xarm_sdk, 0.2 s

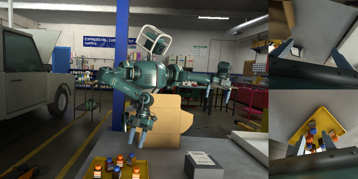R 577 -328 901, 18 -29 -94, 86 51 0, 48. L 493 227 1087, 14 -31 -94, 42 88 -23, 110. Base. Camera 1301 -643 1243, -92 38 -12, 37 93 5
right.set_servo_cartesian([576.9, -328.0, 901.1, 179.9, 20.0, 120.6])
right.set_gripper_position(372)
left.set_servo_cartesian([493.1, 227.3, 1086.6, -166.4, 14.4, 158.0])
left.set_gripper_position(850)
base.move(0.0, 0.0, 0.0)

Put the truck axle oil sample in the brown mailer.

right.set_servo_cartesian([577.7, -330.2, 896.4, 180.1, 20.3, 119.8])
left.set_servo_cartesian([492.9, 226.8, 1087.7, -166.3, 14.5, 158.0])
base.move(-0.1, 0.1, 0.0)
